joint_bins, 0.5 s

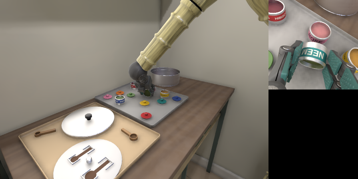R joints 136 -12 6 97 -47 -59 134, 775 -232 47, 0 -70 -71, -100 -1 0, 51. Torso joints 479. Base. Camera 547 554 408, 34 -85 -40, -93 -36 -1

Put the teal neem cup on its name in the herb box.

136 136 132 132 129 133 117 93 128 128 128 128
